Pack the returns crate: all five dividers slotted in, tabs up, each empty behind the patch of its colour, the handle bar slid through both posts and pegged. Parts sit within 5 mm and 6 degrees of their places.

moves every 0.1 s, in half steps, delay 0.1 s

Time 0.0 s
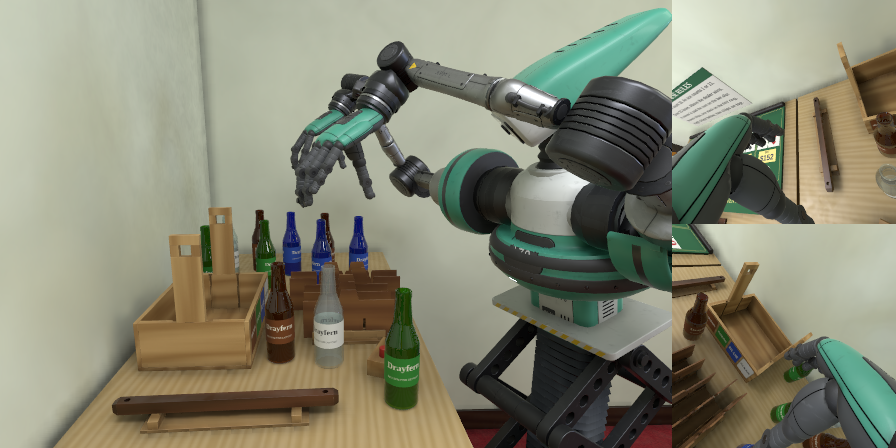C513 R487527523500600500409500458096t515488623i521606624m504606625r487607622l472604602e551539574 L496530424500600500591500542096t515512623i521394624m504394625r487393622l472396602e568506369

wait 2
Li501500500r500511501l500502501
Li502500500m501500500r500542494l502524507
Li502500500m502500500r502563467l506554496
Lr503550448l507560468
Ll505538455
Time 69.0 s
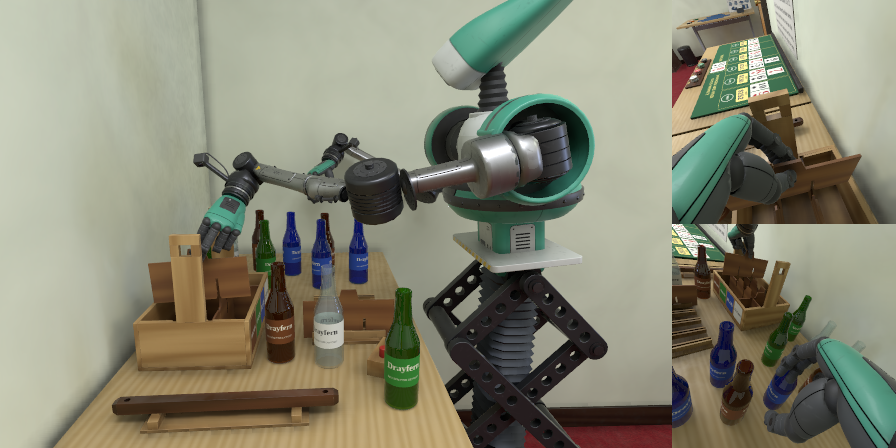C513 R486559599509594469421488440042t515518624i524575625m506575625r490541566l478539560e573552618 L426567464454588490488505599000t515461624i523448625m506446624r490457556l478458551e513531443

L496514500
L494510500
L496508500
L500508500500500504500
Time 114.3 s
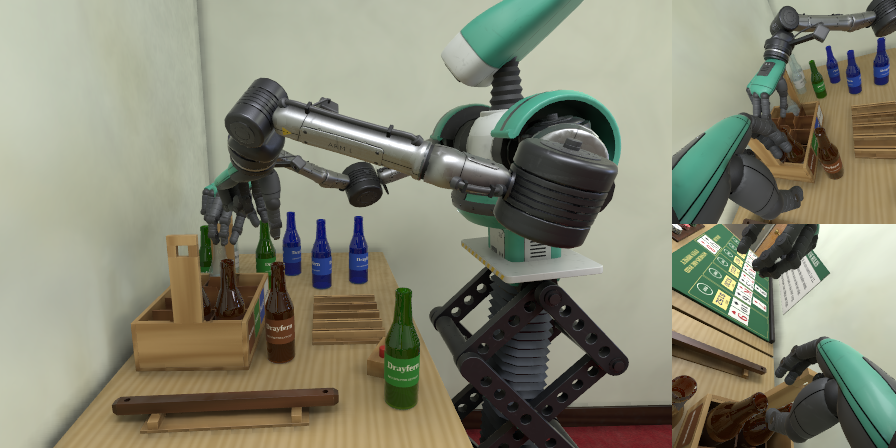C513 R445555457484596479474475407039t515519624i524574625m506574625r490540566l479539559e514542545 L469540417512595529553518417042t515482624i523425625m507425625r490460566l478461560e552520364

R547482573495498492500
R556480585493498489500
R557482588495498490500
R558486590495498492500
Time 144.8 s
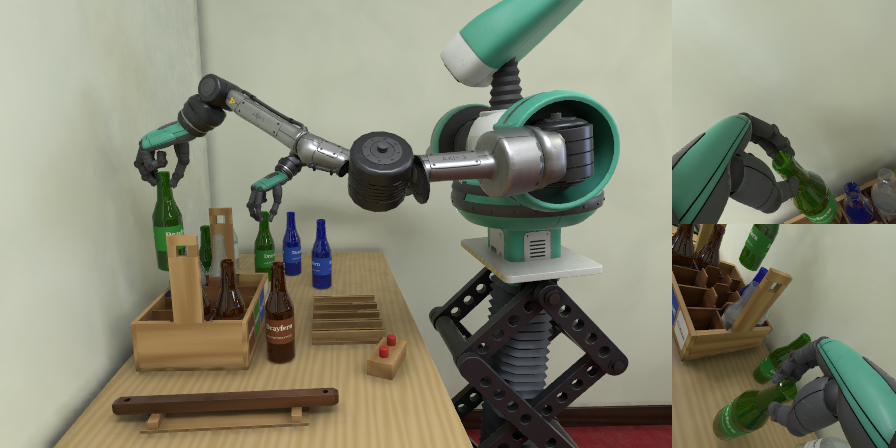C513 R445566558487599489422483440020t515528624i524562625m506564626r490543556l478542550e548543597 L409533470480595524598520503020t515470624i524435625m506436625r490458556l478458551e513522420

L501522503499496502500e500506494
L502520501e500506494
L501514498
hold
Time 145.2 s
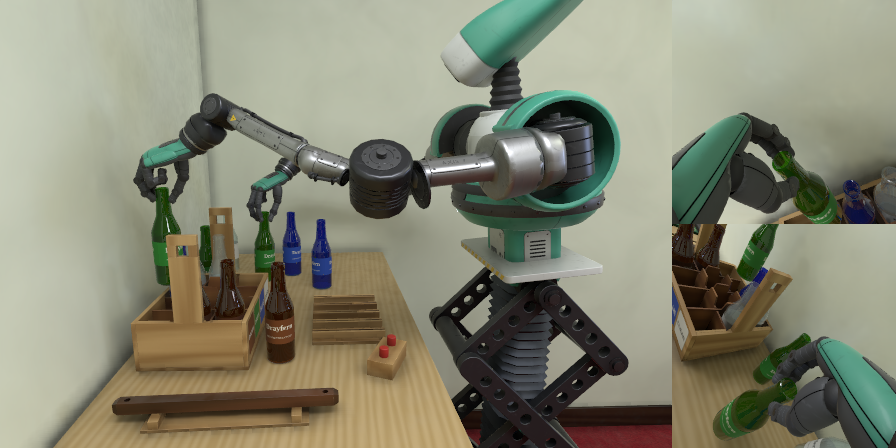C513 R446566558487599489422483440020t515528624i524562625m506564626r490543556l478542550e548543597 L409537471479595523598521506020t515470624i524435625m506436625r490458556l478458551e513523419

hold
hold
hold
hold
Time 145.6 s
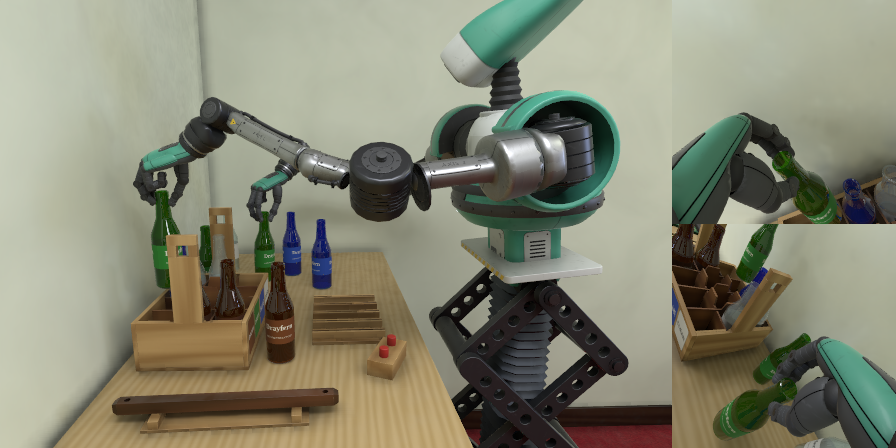C513 R445566558487599489422483440020t515528624i524562625m506564626r490543556l478542550e548543597 L408539471479595523598521506020t515470624i524435625m506436625r490458556l478458551e513524419

L504496500498500499500
L506496500496500500500
L508496501494500500500
L506498502494500500500
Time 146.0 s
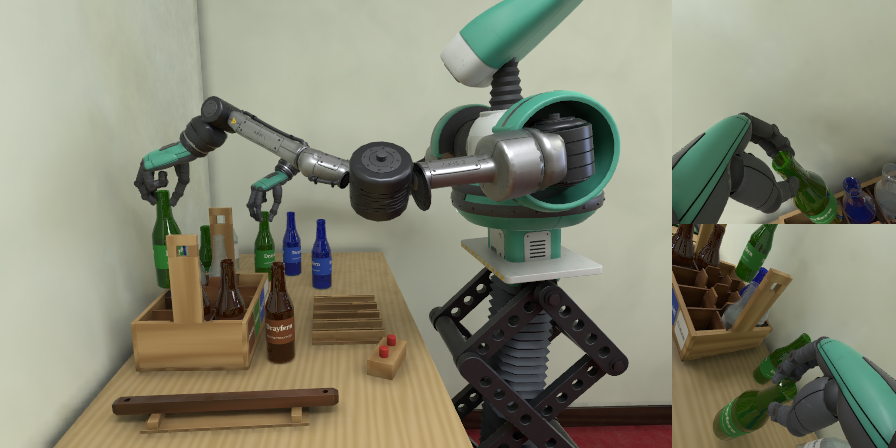C513 R445566558487599489422483440020t515528624i524562625m506564626r490543556l478542550e548543597 L409538470479595522598520506020t515470624i524435625m506436625r490458556l478458551e513524419

L504498501
L503502499
L503504499
hold
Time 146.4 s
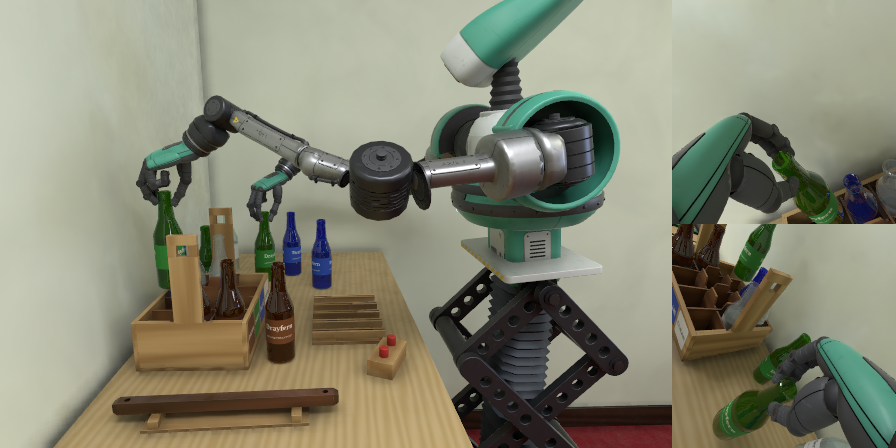C513 R445566558487599489422483440020t515528624i524562625m506564626r490543556l478542550e548543597 L410539471479596519598520505020t515470624i524435625m506436625r490458556l478458551e513524419

L502500501
hold
hold
Li497513496m500509496r500499499
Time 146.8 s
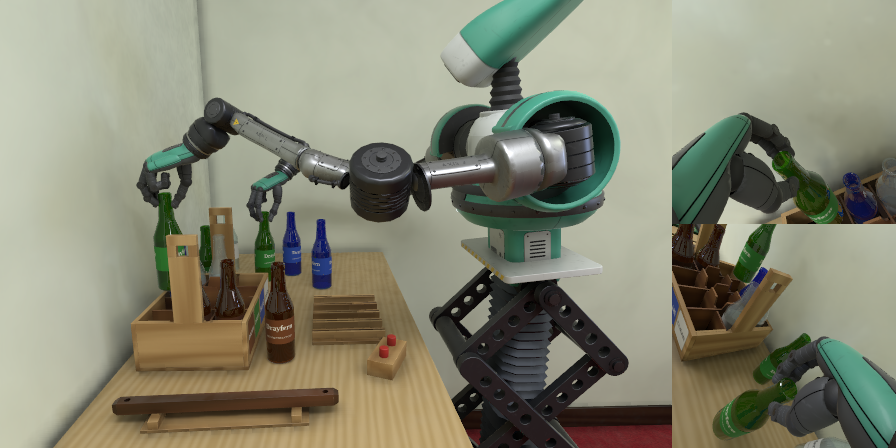C513 R445566558487599489422483440020t515528624i524562625m506564626r490543556l478542550e548543597 L410540471479596519598520505020t515470624i524435625m506436625r490458556l478458551e513524419

L501498498
L501500498
Rt504526490m500488495 L501502498
L501504496
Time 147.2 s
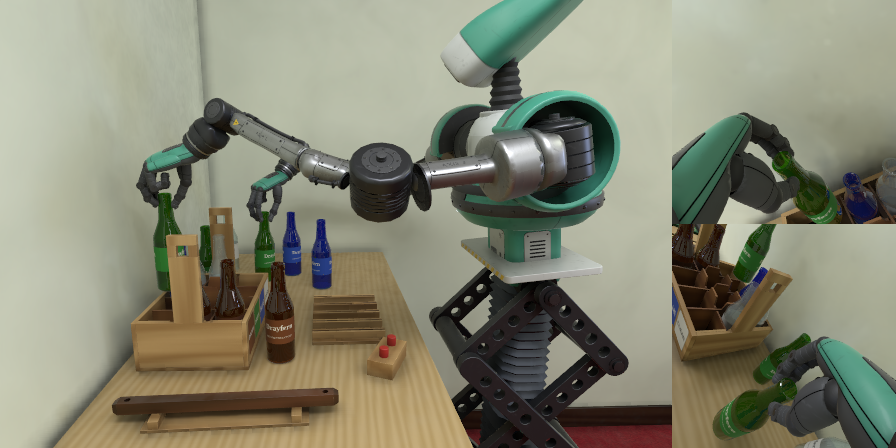C513 R445566558487599489422483440020t515528624i524562625m506564626r490543556l478542550e548543597 L410540471479596519598520505021t515470624i523435625m506436624r490457556l478458551e513525419

L501508496
L501520498
L500534500
L500548500
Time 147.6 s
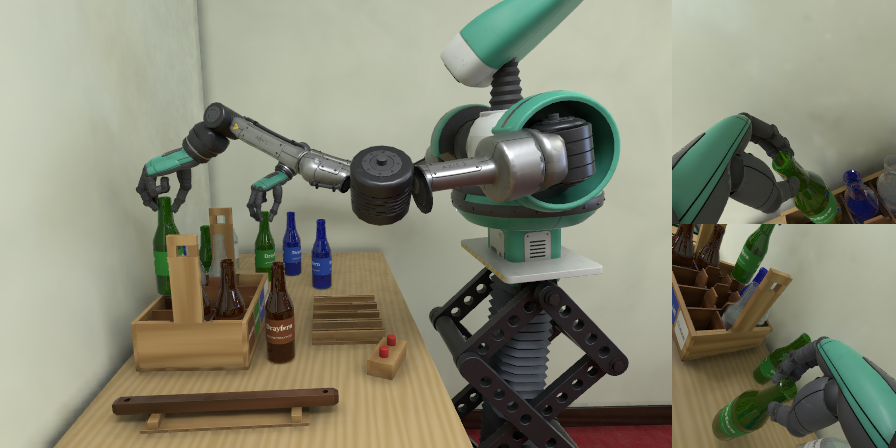C513 R445566558487599489422483440020t515528624i524563626m507564626r490543556l478542550e548543597 L409543470479596519598520505021t515470624i523435625m506436624r490457556l478458551e513526419

L502558501
L502568501
L502572501498500499500
L502566501
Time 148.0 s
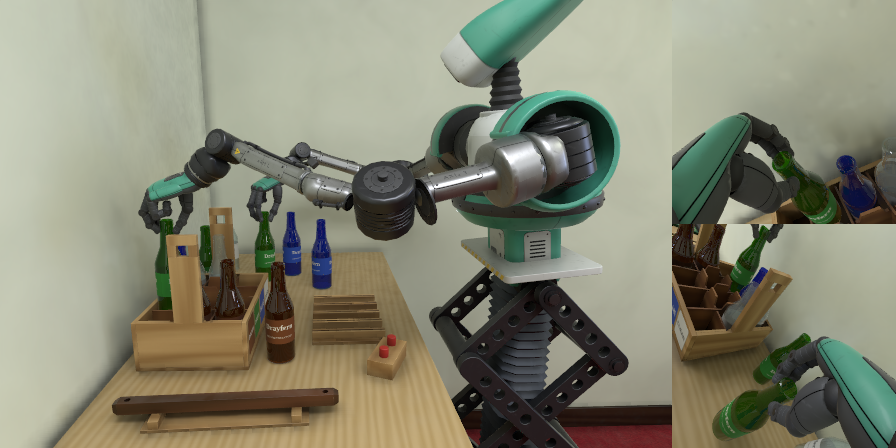C513 R445566558487599489422483440020t515528624i524563626m507564626r490543556l478542550e548543597 L409557470479596519598520505021t515470624i523435625m506436624r490457556l478458551e515534418

L501556503t502483495i498510497m500507497
L502542501499500502500t500494498i499503499m500502499
L502528501t500501500i500499500m500499500
Lt500501500i500499500
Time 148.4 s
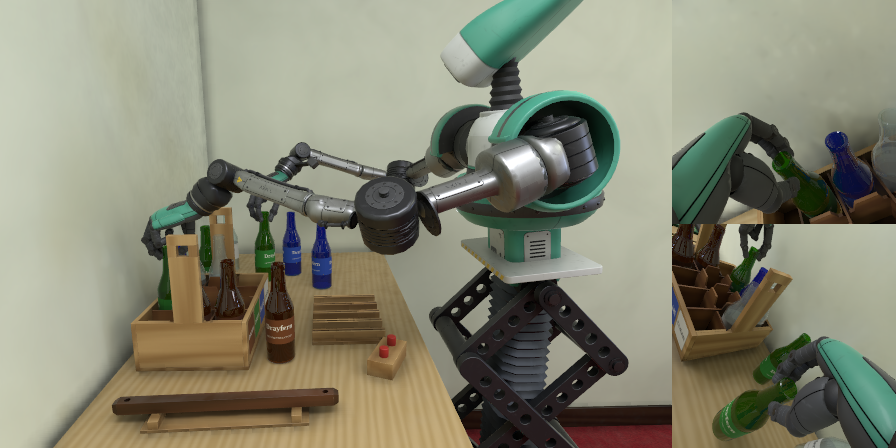C513 R445566558487599489422483440020t515528624i524563626m507564626r490543556l478542550e548543597 L410569471479596518598521504022t515472624i523434625m506435624r490457556l478458551e516538419

L503502499t500501500i500498500m500498500
Lt500501500i500498500m500498500
Lt500505500i500495500m500495500r500501501l500501501
Li500495500m500494500r500501502l500500503
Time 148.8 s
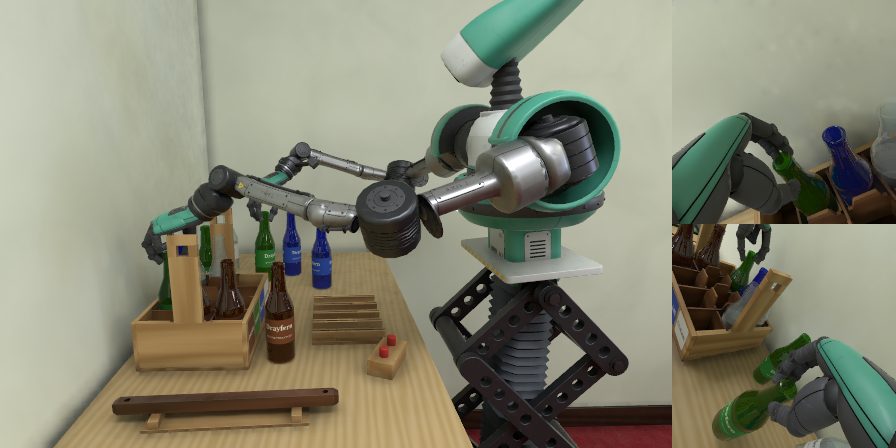C513 R446566558487599489422483440020t515528624i524563626m507564626r490543556l478542550e548543597 L410570471479596518598521504026t515473624i523432625m506433624r490457556l478458551e517539419

Lr500502506l500501503
L500496500i501500500m500499500r500501504l501502506e497492497
R502492494 L500482500
R503486486 L501466498i500501500r500502503l500500503
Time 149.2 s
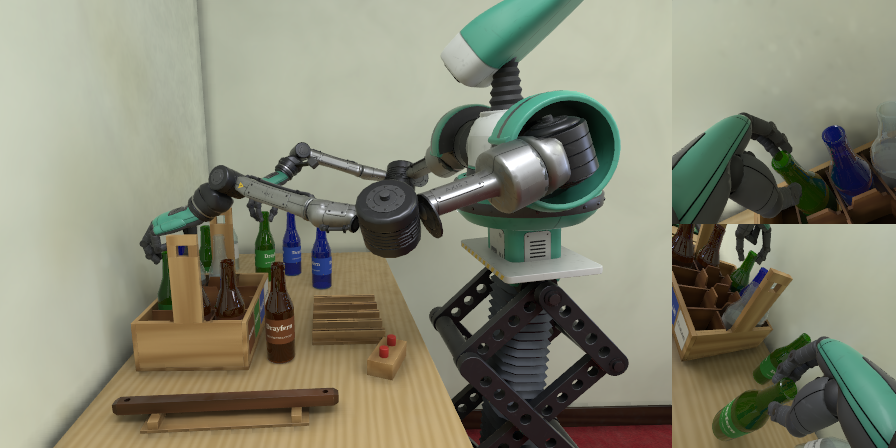C513 R446566558487599489422483440020t515528624i524563626m507564626r490543556l478542550e548543597 L410569471479596518598521505036t515478624i524427625m506428625r490459561l478460556e516537418

R503472469e490490498 L512448492r500502503l500500502
R503458452 L525438479t500503500i500497500m500497500r500501503
R503444435502500501500 L542430462t500504500m500496500
R506436421 L558430449m500497500r500499501l501500501
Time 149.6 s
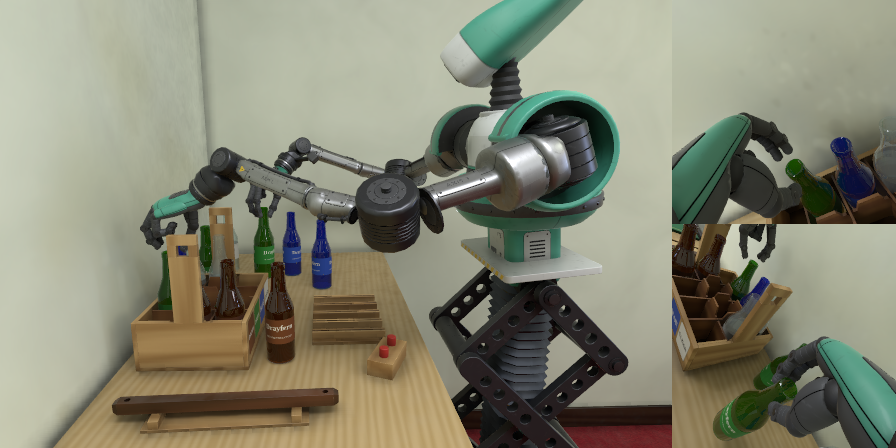C513 R446559551487599489422483440020t515528624i524563626m507564626r490543556l478542550e544542596 L413558468478596518598521505038t515479624i524426625m506427625r490461564l478461559e517535411

R505434412 L568436440r500499501
R506434410 L570442433r500499501
R505438408 L566458422m500500501e539496419
R503444407 L558474413r500500501e546496417
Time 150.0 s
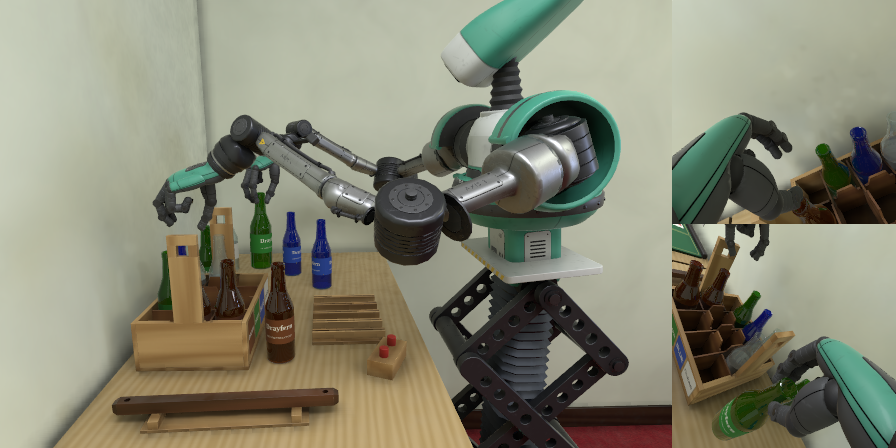C513 R447546532487599490422484439020t515528624i524563626m507564626r490543556l478542550e534540589 L427545455478596518598522505042t515482624i524425625m506425625r490460565l479461560e524535394

R496452402 L552504408
R489460400501500498500 L547532411
R479468398 L536562432
R470478399 L525584456
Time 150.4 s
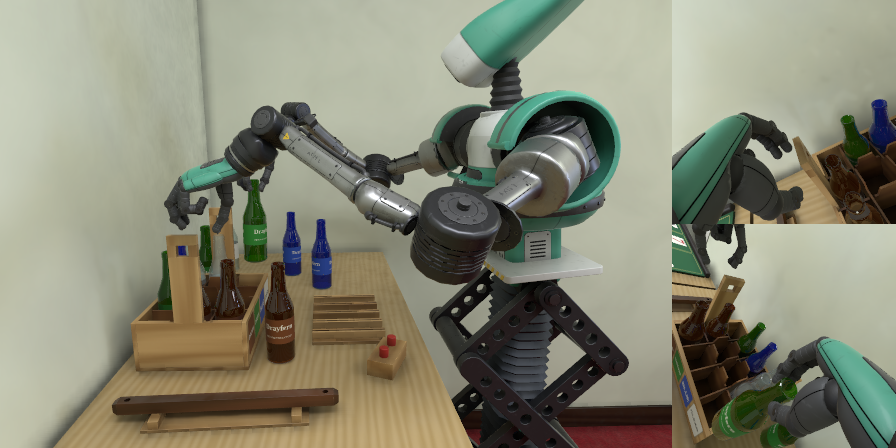C513 R446537514488599490422484439020t515528624i524563626m507564626r490543556l478542550e525537580 L437546438478596518598521505042t515482624i524425625m506425626r490460566l479461560e534537381

R460486402 L516600476
R455492404 L509606488
R450496406 L505606493e525526497
R449498408 L501600496e519524501
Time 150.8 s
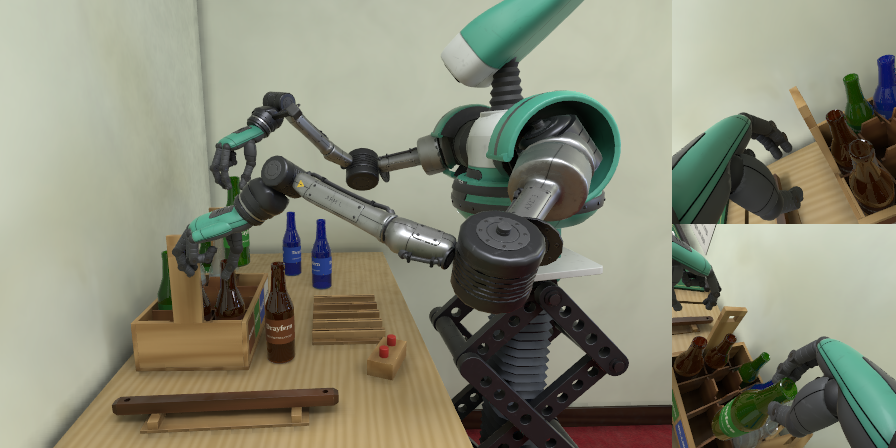C513 R438534492489599491422485439020t515528624i524563626m507564626r490543556l478542550e514532562 L441566432479596518598521505042t515482624i524425625m506425626r490460566l479461560e543544376

R456502419501500503500 L501578498
R465508435 L503556499
R475506459 L502528501
R484506479
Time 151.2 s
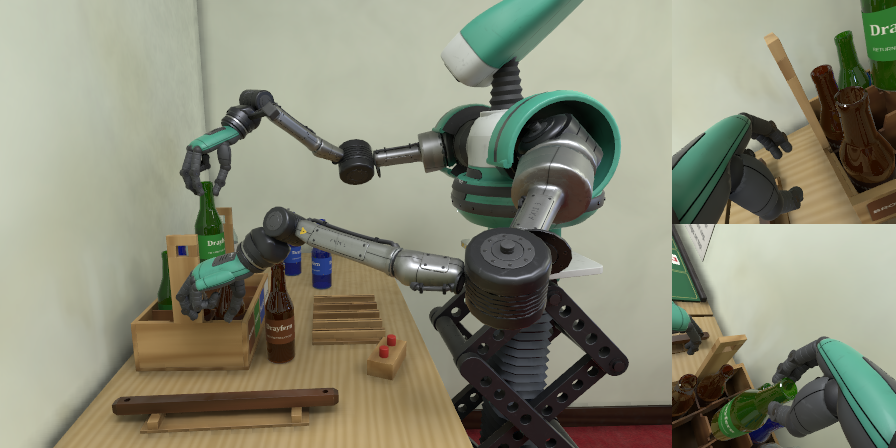C513 R429535474489599492422486439020t515528624i524563626m507564626r490543556l478542550e509526545 L441584431479596518598521504042t515482624i524425625m506425626r490460566l479461560e547548376

R494506493
R498508499
R499510502
R499508502
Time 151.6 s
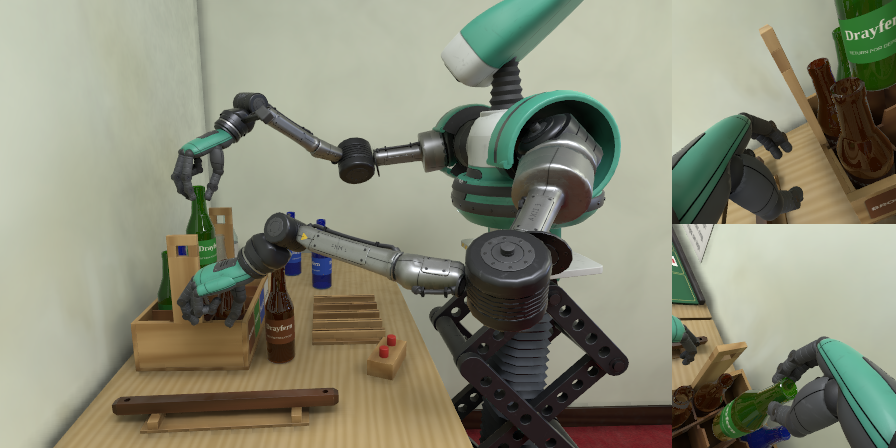C513 R427536471488599491422485439020t515528624i524563626m507564626r490543556l478542550e509525541 L441585431479596518598521504042t515482624i524425625m506425626r490460566l479461560e547549376

R502504501
hold
hold
hold
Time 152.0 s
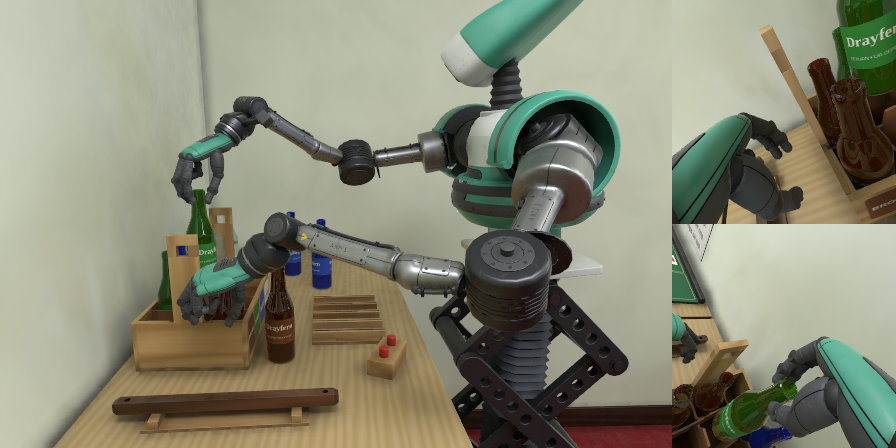C513 R427538471488599491422485439020t515528624i524563626m507564626r490543556l478542550e509526542 L441585431479596518598521504042t515482624i524425625m506425626r490460566l479461560e547549376

hold
R499504502
R499510504
R500514504
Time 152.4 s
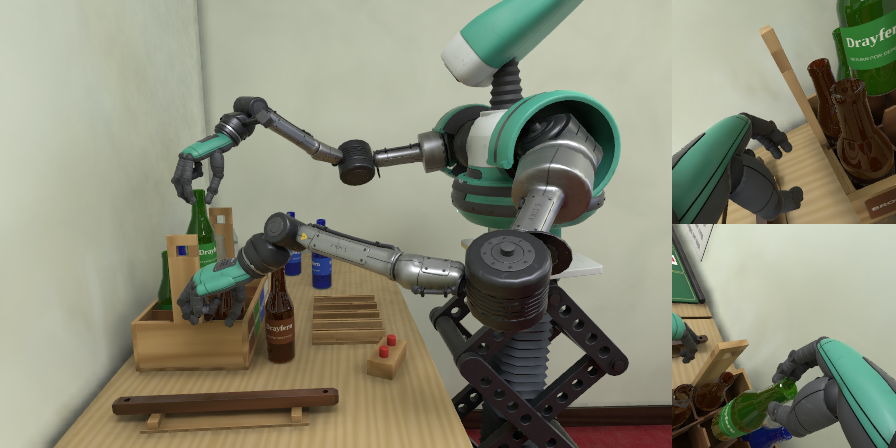C513 R427538471488599491422485439020t515528624i524563626m507564626r490543556l478542550e509527542 L441585431479596518598521504042t515482624i524425625m506425626r490460566l479461560e547549376

R500518504
R501526503
R500534500
R500548500501500498500
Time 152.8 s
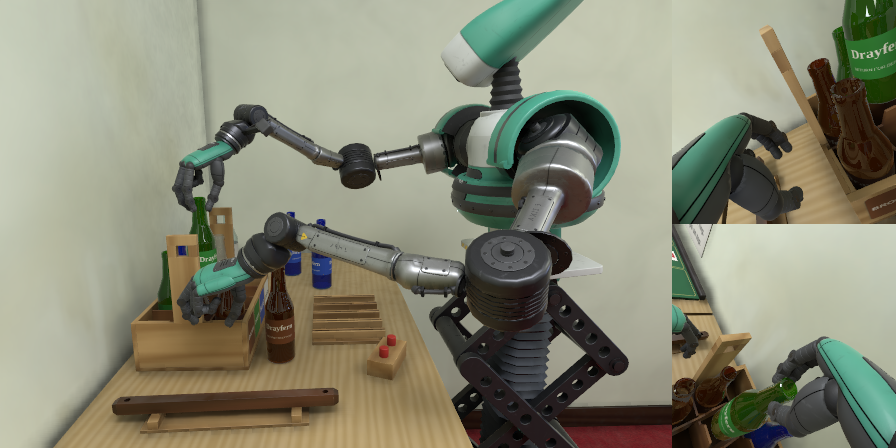C513 R426544472488599491422485439020t515528624i524563626m507564626r490543556l478542550e510530543 L441585431479596518598521504042t515482624i524425625m506425626r490460566l479461560e547549376

R500560500
R500570500e509530510
R500572500e509530510
R501568503
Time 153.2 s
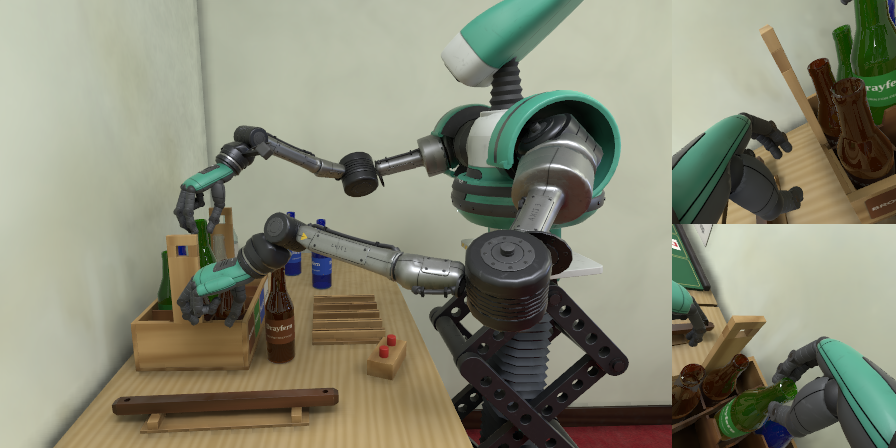C513 R426556472489599492422486439020t515528624i524563626m507564626r490543556l478542550e511535544 L441585431479596518598521504042t515482624i524425625m506425626r490460566l479461560e547549376

R501558503t503520494i498490497m499491497
R502540501t501507498i499496499m500497499
R502526501t500499500i500501500m500501500
R502512501t500499500i500501500
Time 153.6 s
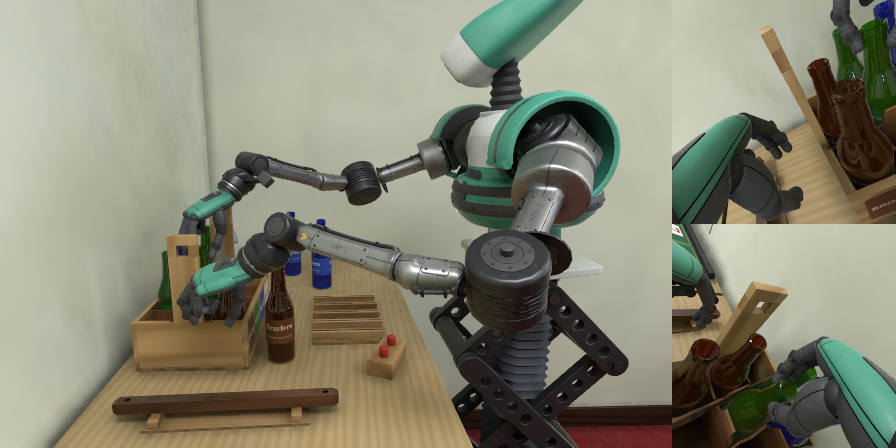C513 R426569472489599491422486439021t515527624i524563626m506565626r490543556l478542550e514541545 L441585431479596518598521504042t515482624i524425625m506425626r490460566l479461560e547549376

Rt500499500i500502500m500502500
R500500500501500498500t500498500i500502500m500502500
Rt500495500i500507500m500505500r500499501l500499501
Rt500494500i499508499m500506499r500499502l501497503
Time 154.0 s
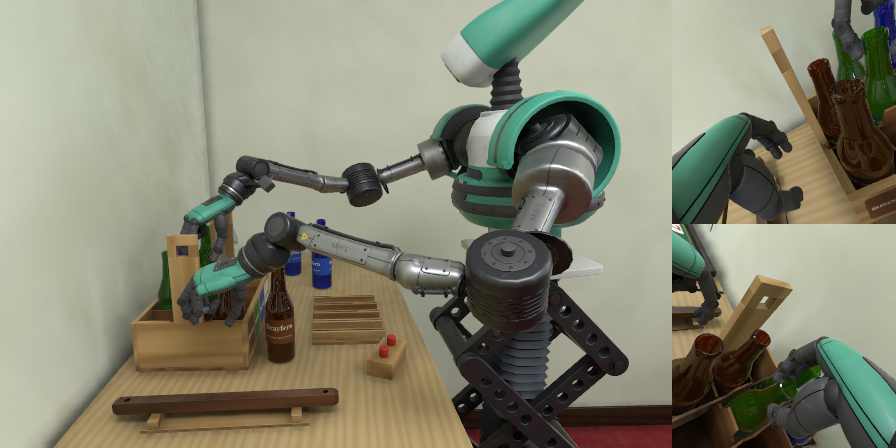C513 R427570472489599492422486439026t515526624i525566626m506567626r490543556l478542550e514541545 L441585431479596518598521504042t515482624i524425625m506425626r490460566l479461560e547549376

Rt500497500i499505499r500498506l500499504
Rm500502500r500499504l500499503
R500488500r500499506l501499506
R500472500r500499505l501499504
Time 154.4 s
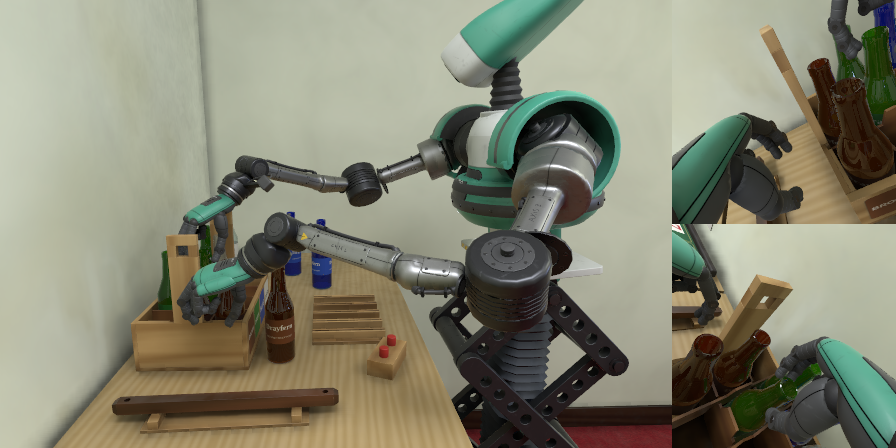C513 R426570472489599492422486439036t515521624i524572625m506573625r490541560l478540554e513541545 L441585431479596518598521504042t515482624i524425625m506425626r490460566l479461560e547549376

R504464506500498500500l501500504
R510464514t500499500i500502500m500501499
R521464540499494502500t500497500i500503500m500503499r500500501
R535464567497490501500
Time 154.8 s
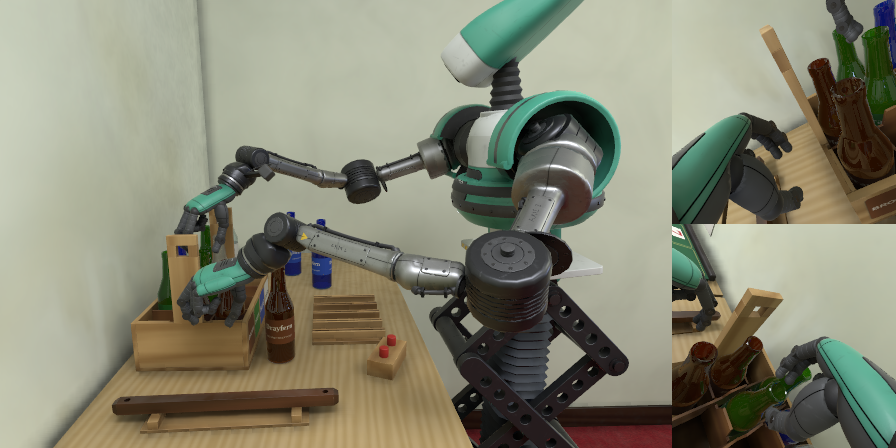C513 R427564474489599492422486438037t515521624i524573625m506573625r490540565l479539559e513539546 L441585431479596518598521504042t515482624i524425625m506425626r490460566l479461560e547549376

R545468585498490499500m500502500
R550470594500490500500
R551472596500488500500e537502589
R549474596501488498500
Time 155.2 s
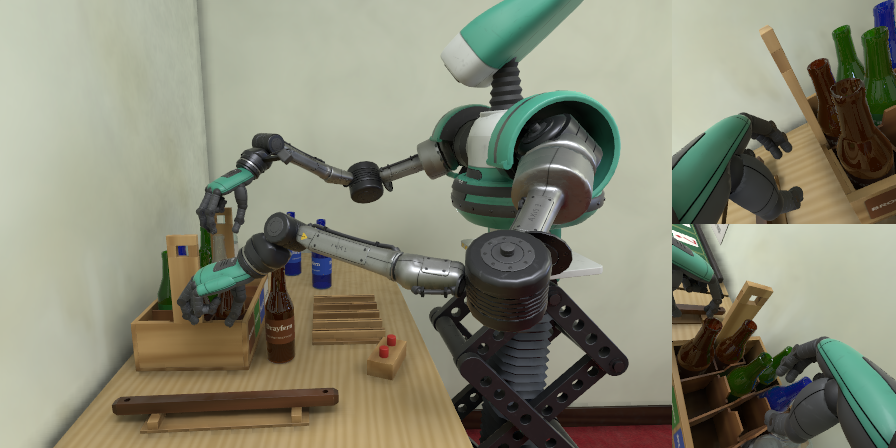C513 R437556493488599490428485432042t515518624i524575625m506576625r490540566l479539560e520542568 L441585431479596518598521504042t515482624i524425625m506425626r490460566l479461560e547549376

R546476599499488497500
R543482602498486499500
R538488604500486500500
R533496606501486498500
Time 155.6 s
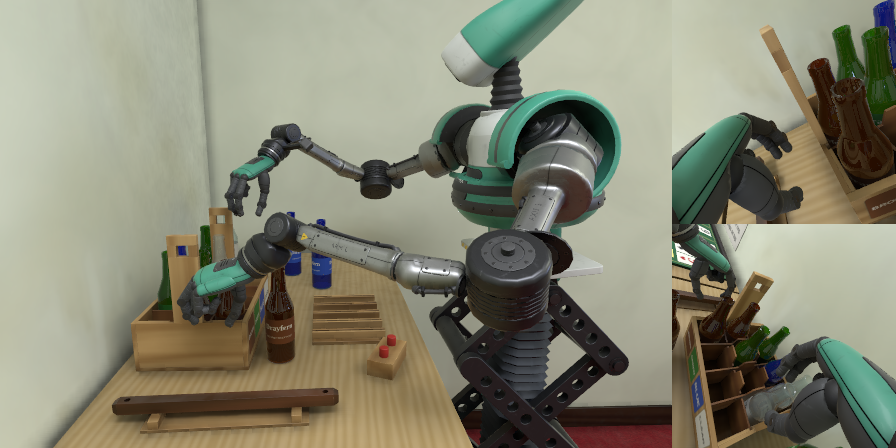C513 R446552511489599488434484427042t515518624i524575625m506576625r490540566l479539560e527542580 L441585431479596518598521504042t515482624i524425625m506425626r490460566l479461560e547549377

R527502609499486497500
R523508609498486499500
R521512608500486500500
R519514608500488500500
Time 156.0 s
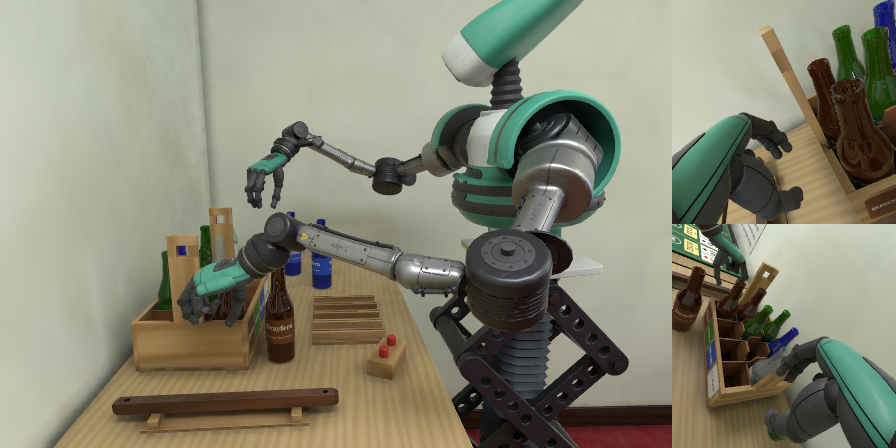C513 R452552537490599486442483420042t515518624i524575625m506576625r490540566l479539560e541541594 L441585431479596518598521504042t515482624i524425625m506425626r490460566l479461560e547549376

R519514608498490499500
R519516608501492498500
R519516608501492498500e531484525
R520516606500492500500e528482523
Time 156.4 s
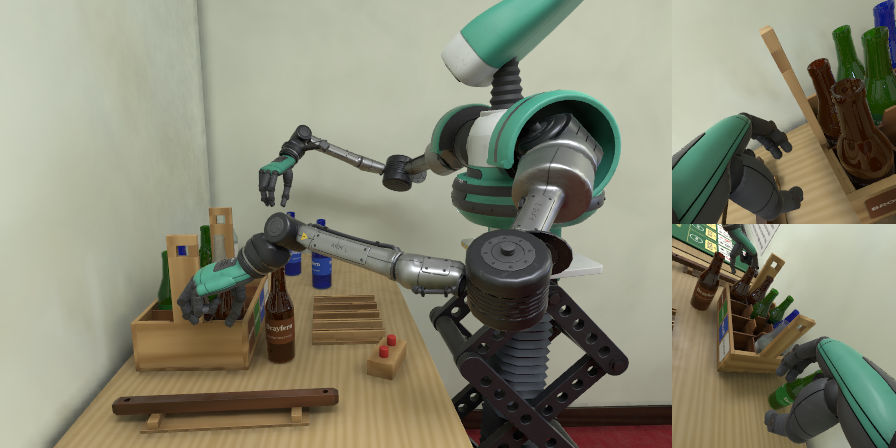C513 R456555557491598485448483417042t515518624i524575625m506576625r490540566l479539560e547539599 L441585431479596518598521504042t515482624i524425625m506425626r490460566l479461560e547549376

R519514603500494500500
R519516601501494498500
R516512583
R511510556500496500500
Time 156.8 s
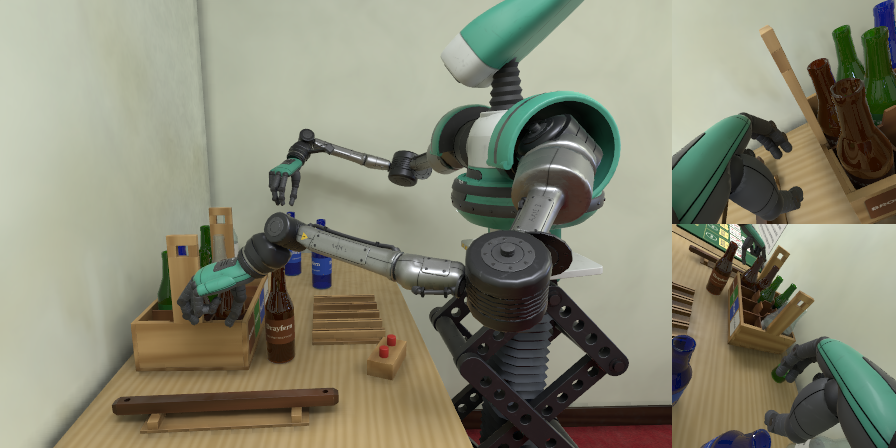C513 R460558580491598484452482414042t515518624i524575625m506576625r490540566l479539560e552536603 L441585431479596518598521504042t515482624i524425625m506425626r490460566l479461560e547549376

R505504527
R501502509
hold
hold
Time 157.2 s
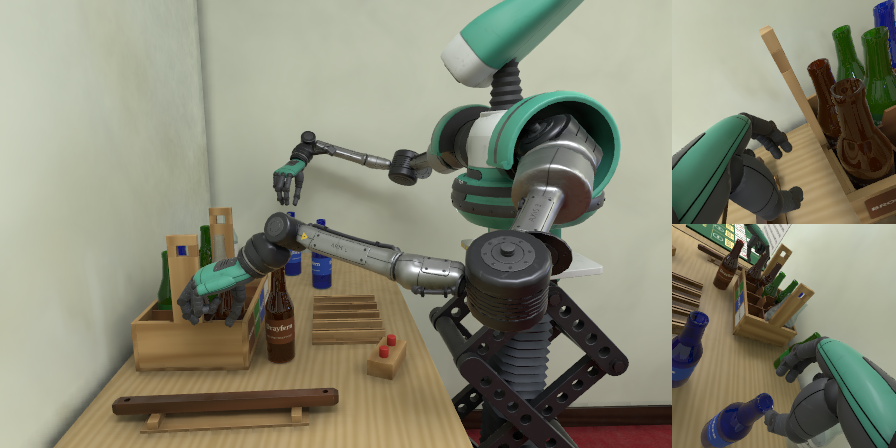C513 R461560588492598484454482413042t515518624i524575625m506576625r490540566l479539560e552535603 L441585431479596518598521504042t515482624i524425625m506425626r490460566l479461560e547549376

R502510501
R504524501
R503540503503500499500
R503550503t500503500i500498500m500498500
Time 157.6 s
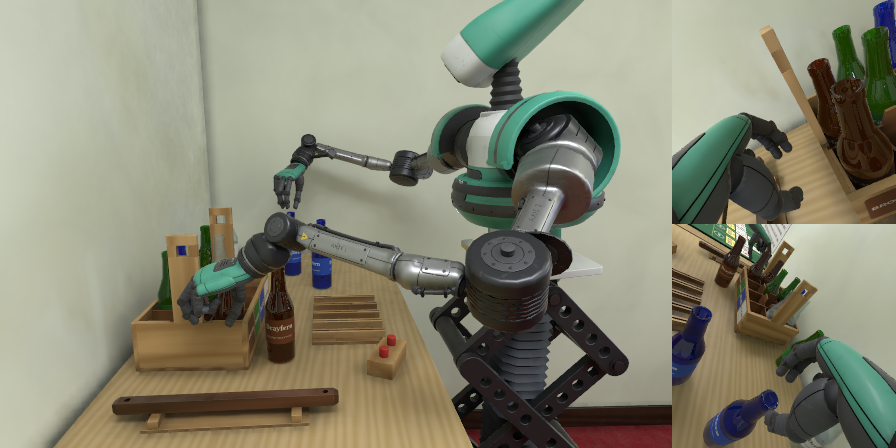C513 R461564588492599485454483413042t515518624i524575625m506576625r490540566l479539560e553537603 L441585431479596518598521504042t515482624i524425625m506425626r490460566l479461560e547549376

R502544501t500509500i500493500m500492500
R500530500t500512500i500489500m500489500
R500516500t500511500i500489500m500489500
Rt500501500i500498500m500499500
